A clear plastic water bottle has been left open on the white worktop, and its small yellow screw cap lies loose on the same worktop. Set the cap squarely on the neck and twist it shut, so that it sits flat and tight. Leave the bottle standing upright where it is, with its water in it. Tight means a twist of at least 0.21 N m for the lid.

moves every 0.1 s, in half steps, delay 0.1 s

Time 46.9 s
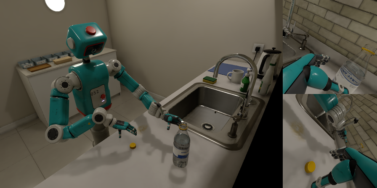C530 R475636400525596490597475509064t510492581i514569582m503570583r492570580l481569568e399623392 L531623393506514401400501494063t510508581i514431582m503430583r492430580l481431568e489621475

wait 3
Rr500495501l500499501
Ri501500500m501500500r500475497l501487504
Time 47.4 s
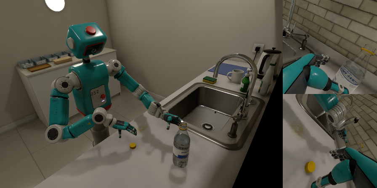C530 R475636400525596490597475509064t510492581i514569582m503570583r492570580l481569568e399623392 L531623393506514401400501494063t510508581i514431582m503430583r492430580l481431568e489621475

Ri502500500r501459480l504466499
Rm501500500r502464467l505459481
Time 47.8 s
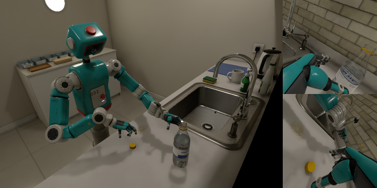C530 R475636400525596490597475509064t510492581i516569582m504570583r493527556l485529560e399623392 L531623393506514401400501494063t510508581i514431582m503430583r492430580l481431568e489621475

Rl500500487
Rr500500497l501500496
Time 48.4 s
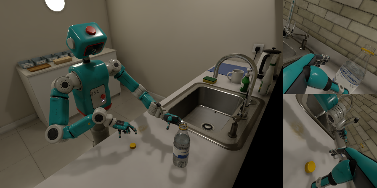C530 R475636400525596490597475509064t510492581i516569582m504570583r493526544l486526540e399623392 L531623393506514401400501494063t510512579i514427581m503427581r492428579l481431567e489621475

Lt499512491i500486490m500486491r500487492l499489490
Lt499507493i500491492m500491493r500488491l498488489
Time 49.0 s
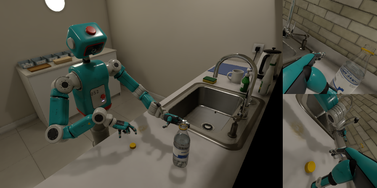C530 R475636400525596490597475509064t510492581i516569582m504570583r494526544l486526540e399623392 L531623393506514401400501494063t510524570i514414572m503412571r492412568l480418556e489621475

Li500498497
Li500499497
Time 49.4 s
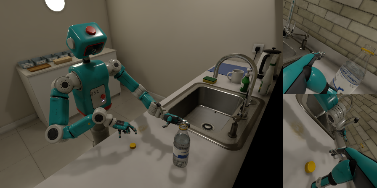C530 R475636400525596490597475509064t510492581i516569582m504570583r494526544l486526540e399623392 L531623393506514401400501494063t510524569i513413571m503412571r492412568l479417554e489621475

R500502500501500502500t500501500i500499500m500499500 L499498498t500500501i500501501m500501501r500501501l501501501
R509516498505500512500t500506501i500494501m500495500 L499502477t500496504i500505504m500505504r500505504l502503504
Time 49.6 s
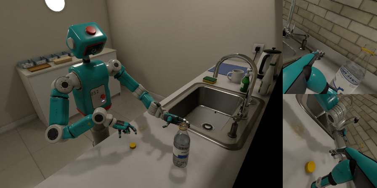C530 R475636400525596490597476509064t510492581i516569582m504570583r494526544l486526540e399623392 L531623393506514401400501494063t510524569i514413570m503412571r492412568l479417554e489621475

R516532494510500523500t500506501 L501506452t500496504
R521546490512500529500m500495500 L502506438i500506504m500505504r500504504l501503503
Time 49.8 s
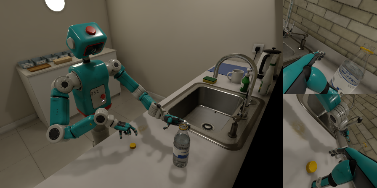C530 R476638399520598493598481508061t510496582i516566583m504567583r494526544l486526540e401623392 L531623390506514401400501494063t510523572i513416572m503415573r492415570l480418556e489621473

R519554492512500529500t500507501i500497500 L502506438t500498502m500504503r500504503l501503504
R513548497508500522500t501523500i499489501m500490500r500500498l500500498 L498504449
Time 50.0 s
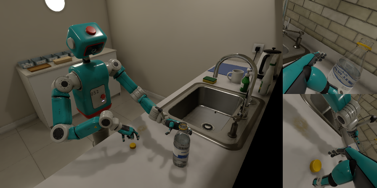C530 R479645398506600498600494507055t510499582i516563583m504564583r494526544l486526540e407623392 L532625381506514401400501494063t510520574i513419575m503418576r492418573l481421559e486619461

R506536500505500512500t500509501i500496501m500495500r500500499l500500499 L499502462500498500500t500499501
R501526502501500504500t500494499i500503499m500501500r500501500l501500500 L499498474499498498500t500499501m500501500
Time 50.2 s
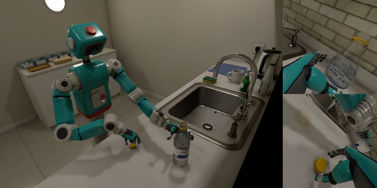C530 R480649398501600500600499507039t510510583i515558584m504560583r494526543l486526539e409623392 L533625377506514401400501494063t510520574i513420575m503419577r492419574l481422560e485617458

R498518501r500500501l500500501 L496502483500500500500t500492504i500506503m500504501
R498510501i500504499l500500501 L492502494t500501500i501500501m500501500
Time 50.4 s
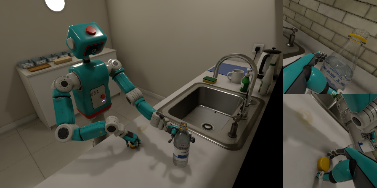C530 R480651398500600500600500507045t510505583i516560583m504561583r494527543l486526539e409623393 L533625374507513401400501493063t510519575i513420575m503420577r492420574l481422560e482615452

R500502503500500500500 Lt500492504i500503502m500502501e503492495
R498498504 L498496507500500500500t500503499i500497499m500498500
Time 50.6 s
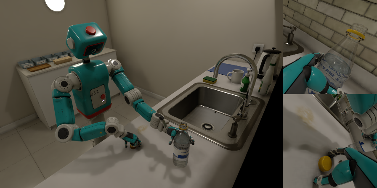C530 R480652398500600500600500507054t510500582i516563583m504563583r494526544l486526539e409624393 L532626373506514401400500494063t510516577i514422577m503422577r492420574l481422560e480613448

Lt500502499
hold
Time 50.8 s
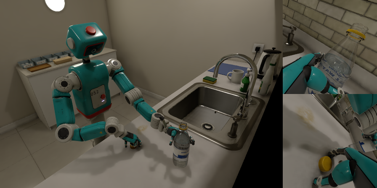C530 R480652398500600500600500507054t510499582i516563583m504563583r494526544l486526539e409624393 L533626373506514401400500494063t510515578i514422577m503421577r492420574l481422560e481613449

L495494507
hold
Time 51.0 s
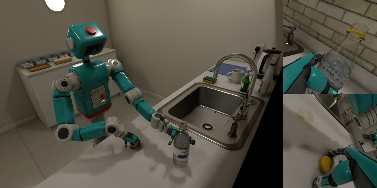C530 R480652398500600500600500507054t510499582i516563583m504563583r494526544l486526539e409624393 L533626373506514401400500494063t510518576i514420576m503420577r492420574l481422560e481613449

hold
R498496504
hold
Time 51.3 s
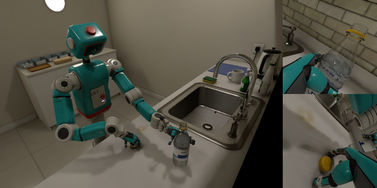C530 R480652398500600500600500507054t510499582i516563583m504563583r494526544l486526539e409624393 L533626373506514401400500494063t510518576i514420576m503420577r492420574l481422560e481613449

hold
hold
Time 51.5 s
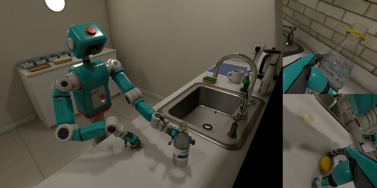C530 R480652398500600500600500507054t510499582i516563583m504563583r494526544l486526539e409624393 L533626373506514401400500494063t510518576i514420576m503420577r492420574l481422560e481613449

R500500503t500512500i500488500m500488500
R501500504
Rt500511500i500489500m500488500
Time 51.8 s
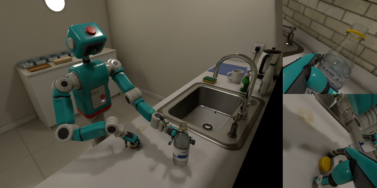C530 R480652398500600500600500507043t510504582i516557583m504557583r494526544l486526539e409624393 L533626373506514401400500494063t510518576i514420576m503420577r492420574l481422560e481613449

Rt500503500
R500498503t500504500i500496500m500496500
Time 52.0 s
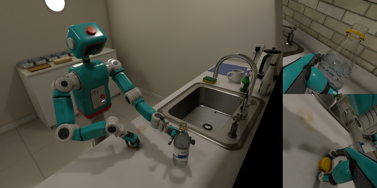C530 R480652398500600500600500507031t510510582i516551583m504550583r494526544l486526539e410624394 L533626373506514401400500494063t510518576i514420576m503420577r492420574l481422560e481613449

hold
Rt500500499i500499500m500499500
Rt500505499i500497499m500496499
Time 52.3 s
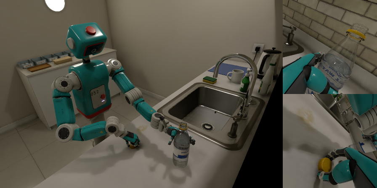C530 R480652398500600500600500507029t510511582i516549583m504549583r494526544l486526539e410624394 L533626373506514401400500494063t510518576i514420576m503420577r492420574l481422560e481613449

Rt500511498i499494499m500494498r500500498l500500498
Rt501515497i499493498m500493497l501500498
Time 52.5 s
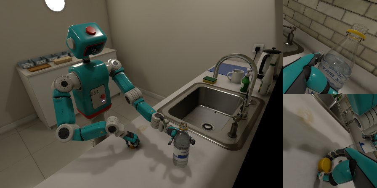C530 R480652398500600500600500507028t510511582i516548583m504548583r494526544l486526539e410624394 L533626373506514401400500494063t510518576i514420576m503420577r492420574l481422560e481613449

hold
Rt501515497i499492499m500492498r500500498l501500498
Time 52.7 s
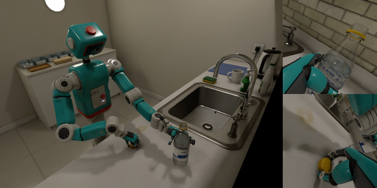C530 R480652398500600500600500507026t510512582i515547582m504548582r494526542l486526538e410624394 L533626373506514401400500494063t510518576i514420576m503420577r492420574l481422560e481613449

R497496503 Lt500497502i500507504m500507504r500505504l500505504
R497480503497500497500r500500498 Lt500488506i500514507m500513506r500511506l500510508
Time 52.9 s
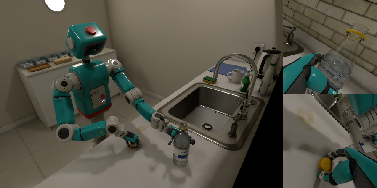C530 R480652398500600500600500507026t510512582i515547582m504548582r494526542l486526537e410624394 L533626373506514401400500494063t510518576i514420576m503420577r492420574l481422560e481613449

R496460501496498493500r500500498l500500498 Li500514506m500513505r500512505l500510507
R494436500495496488500 Li500514503m500512502r500513503l501510506
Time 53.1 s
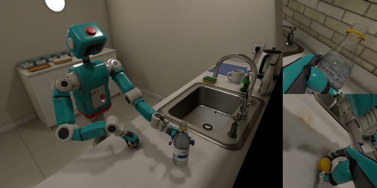C530 R480649398502600499600498507026t510512582i515547583m504547583r494526540l486526536e409623393 L533626373506514401400500494063t510512580i514429581m503429582r492427579l481428566e481613449

R493416498494494487500t501514497i500494498m500493498r500500498 Lt500491502i500506501m500503500r500506501l501505503
R492400494491490484500t501512498m500494498l500501499 Lt501478504i500506502m500502501
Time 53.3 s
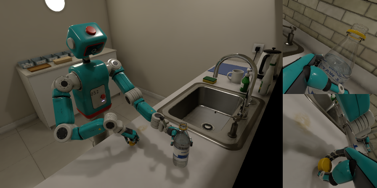C530 R480642398506600498599494509026t510511582i515547583m504547583r494526539l486526535e409621390 L533626373506514401400500494063t510509581i514435583m503435583r492434580l482434569e481613449

R491392489491486484500i499495498r500501499 Lt502459499i500515503m500506501r500506501
R490390488490478485500t501514498i499494499 Lt503448490i499528501m500512500r500509501
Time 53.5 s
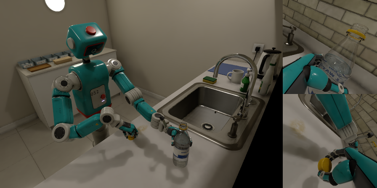C530 R479634397511599495599490512026t510511582i516547583m504547583r494526538l486526535e409619389 L533626373506514401400500494061t510505582i514433583m503434583r492434580l482435570e481613449

R491390484487472488500t501515497m500493498 Lt503451489i499533500m500513499r500510501
R493398482487468490500i499493499l500501500 Lt503453489
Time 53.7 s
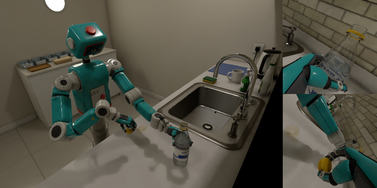C530 R479622395517598493597485520026t510511582i516547583m504547583r494527538l486527534e409615385 L532626373506514401400500494058t510501583i514432582m503435583r492434580l482435570e481613449

R493410482489464493500t501514497r499501499 Li500529500r501510501
R494422484490462498500t501512498i499494499m499494498
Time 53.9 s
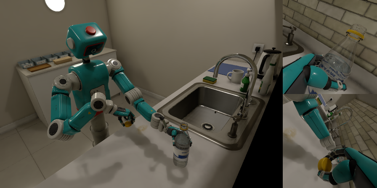C530 R478609393523597490592482535026t510512582i516547583m504548583r494527538l486527534e412606381 L533626373506514401400500494055t510501583i513435583m502436583r491435580l482435570e481613449

R498432486490462501500t501509498i499495498m499495498 L495496507
R501444486491462502500t501508499i499496499m500496499
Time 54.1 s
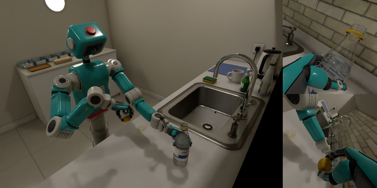C530 R478603391524597490588483545026t510512582i516547583m504548583r493528537l486528534e413604380 L533626373506514401400500494055t510501583i513435583m502436583r492435581l482435570e481613449

R502454487493462504500t500507499i500497499r500500501
R504462489492462507500t500513498i499495499m500495499l500499501
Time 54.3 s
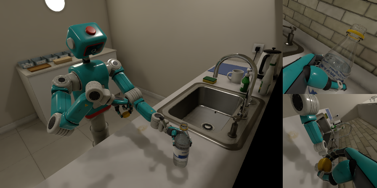C530 R478597389525596490581485557026t511511582i516547583m504547583r493528537l486528534e416599379 L532626373506514401400500494055t510501583i514435583m503436583r492435581l482435570e481613449

R505468490494464508500t500516497i499493499m500493498
R506476492495464510500r500501499l500500499
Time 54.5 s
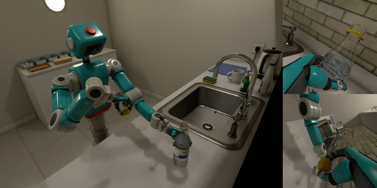C530 R479592387524597492570489571026t510511582i516547583m504548583r493528538l486527534e421593379 L532626373506514401400501494055t510501583i514435583m503436583r492435581l482435570e481613449

R506484492495464510500t501516496i499491498m500491497l500501499
R506492495496472511500t501513497i499492498m500492498
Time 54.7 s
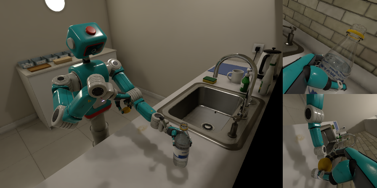C530 R479590386521597493560492579026t510512582i516547583m504548583r493528538l485527534e424589380 L532626373506514401400501494055t510501583i514435583m503436583r492435581l482435570e481613449

R506498498498480510500t501510498i499494499m500494498 Lt502454490
Rt500509499i500495499m500495499
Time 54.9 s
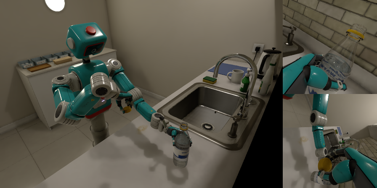C530 R480589386519598494554495584026t510512582i516547583m504547583r493529537l485528534e426587380 L533626373506514401400500494055t511501583i514435583m503436583r492435581l482435570e481613449

R500500503498496501500t500508499i500496499r500499501l501499501
Rm500496499
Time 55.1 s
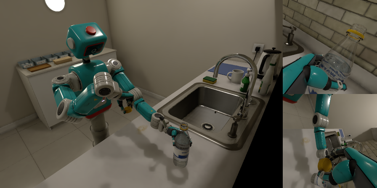C530 R481589385517598494550496586026t510511582i516547583m504547583r493529537l485528534e427586381 L533626373506514401400500494055t511501583i514435583m503436583r492435581l482435570e481613449

hold
Rt501508499i499497500r500500501l500500501
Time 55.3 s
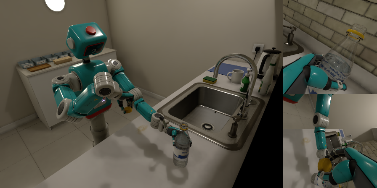C530 R481590385517598494550497587026t510511582i516547583m504547583r493528538l486527534e427586381 L532626373506514401400500494055t510501583i514435583m503436583r492435581l482435570e481613449

Rt501509498i499496499
Rt501510498 Lt501455490
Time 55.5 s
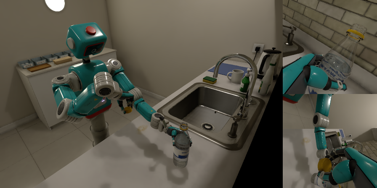C530 R481589385517598494550497587027t510511582i516547583m504547583r493528538l486527535e427586381 L533626373506514401400500494055t510501583i514435583m503436583r492435581l482435570e481613449

R497500505t500508499
Rt500512498i499495499m500494498
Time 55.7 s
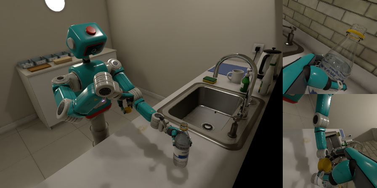C530 R481589385517598494550497587026t510511582i516547583m504547583r493528539l486527535e427586381 L533626373506514401400500494055t510501583i514435583m503436583r492435581l482435570e481613449

Rt501516496i499492498m500492497r500500499l500500499
Rt501517496
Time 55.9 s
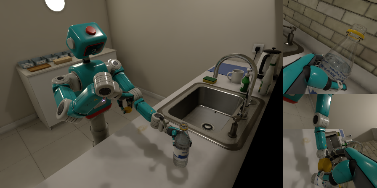C530 R480590385517598494550497587026t510511582i516547583m504547583r493528539l486527535e427586381 L532626373506514401400500494055t510501583i514435583m503436583r492435581l482435570e481613449

hold
Rr500501499 L497488508
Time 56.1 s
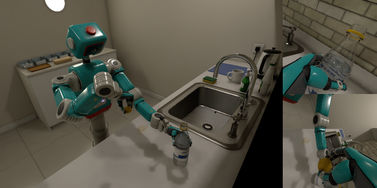C530 R480590385517598494550497587026t510512582i516547583m504547583r493528538l485527535e427586381 L532626373506514401400500494055t510501583i514435583m503436583r492435581l482435570e481613449

L494480508e505506509
Rt501515497l500501499 L486470512500504500500e511514522
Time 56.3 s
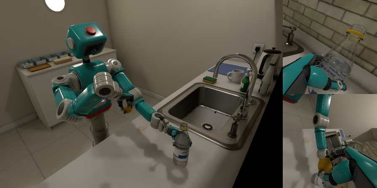C530 R481590385517598494550497587025t510512582i516547583m504547583r493528538l485527534e427586381 L533625373507514401400500493055t508501583i513435583m502436583r492435581l482435570e481614450

L468466515500508500500m501512500l500503501e519518534
L448466519500514500500e523518546
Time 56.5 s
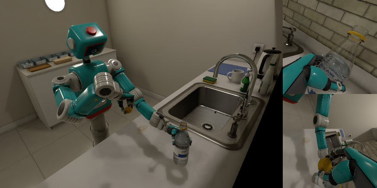C530 R481590385517598494550497587026t510512582i516547583m504547583r493529537l485527534e427586381 L532624373506514401400500494055t507501583i513435583m502436583r492435581l482435570e482615452

R498500504500498500500t501513498i499494499m500493498 L426468524498522501500e524518553
Rm500494498 L412474526498528501500t505455491l499499500e519516552
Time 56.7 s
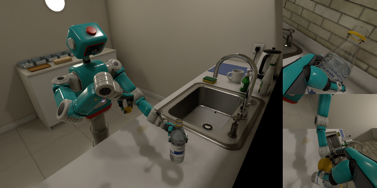C530 R481590385517598494550497587026t510511582i516546583m504547583r493529537l485528533e427586381 L525620375499514401400500501055t507501583i513435583m502436583r492435581l482436570e485619461

R497500503501498502500t500512498 L406482525500530500500e513514546
L406490525499530498500e507512539
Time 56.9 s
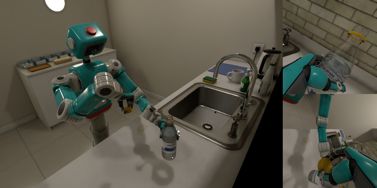C530 R481590385517598494549497587026t510511582i516547583m504547583r493529537l485528533e427586381 L518618377492514401400500508055t507501583i513435583m503436584r492435581l482436570e486620464

Rt500510498i499495499m500495498 L406496525497530500500t506455491i500527500r500510501l500502501e503512534
R500500503498498501500t500509499i499496499m500496499r500499500l501499501 L407502524497530500500e498510528
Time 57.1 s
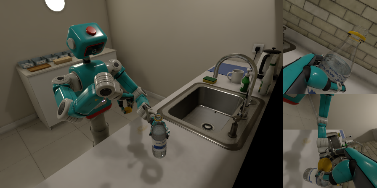C530 R481590385516599495549497587026t510511582i516547583m504547583r493529537l485528533e428586381 L507618379481515403402500519055t508501583i513435583m503436584r492435581l481435570e487622469

R501502502498494504500t500508499r500499501e508484503 L409510523497528500500e494512524
R503504503501488507500t501512498i499495499m500494499 L423516521498524501500
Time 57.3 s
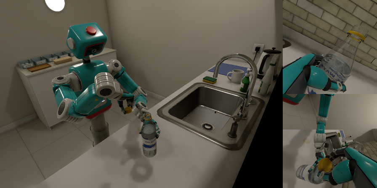C530 R481590385516599495548497588026t510511582i516547583m504547583r493529537l485528534e428585381 L497618382471514405404500529055t509501583i513435583m503437584r491436581l482436570e486623472

R504510502501486510500t501514497i499494499m500493498 L444518514500518500500t505454490l500499500
R507514499502486511500r500501499 L464518510499512498500
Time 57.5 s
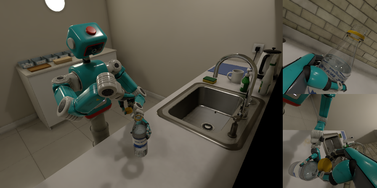C530 R481590385514599495545498589026t510511582i516547583m504547583r493528538l486527534e429583382 L489620384463514408407500538055t510501583i513435583m503437584r491436581l482436570e485625475

R507518499503488513500t501513498m500494498 L477516507499508498500
R504520502503492513500t501511498 L487514506
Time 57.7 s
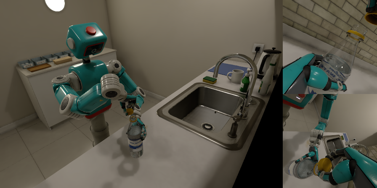C530 R482592385510599496540499592026t510511582i516547583m504547583r493528538l486527534e431582384 L484623384458514410409500542055t510501583i513435583m503437584r491436581l482436570e484626476

R501518504503494510500t500509499i499495499m500495499e516484513 L493510504500502500500
R498516504504496507500t500507499i500496499m500496499r500499501e511486509 L497506503
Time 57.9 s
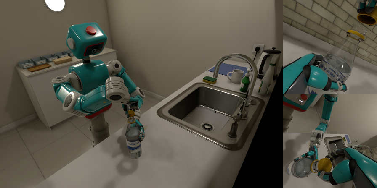C530 R483595384504600498536500593026t510511582i516547583m504547583r493529537l486527534e434580386 L483625385457514411410500544055t510501583i513435583m503437584r491436581l482436570e482627477

R497512503502500506500t500506499i500497499l500500501e509490508 L497502503l499500500
R497510503501500504500m500497499r500499502
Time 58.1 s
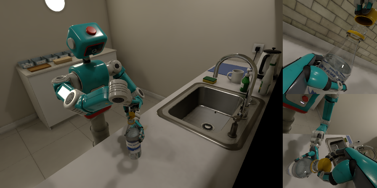C530 R483596384501600500535500594027t510511582i516547583m504547583r493528538l486527534e435579386 L483626385457514411410500544055t510501583i513435583m503437584r491436581l482436570e482627477

Rt500507499l500500502
Rt501513498i499495499m500494498l500500501
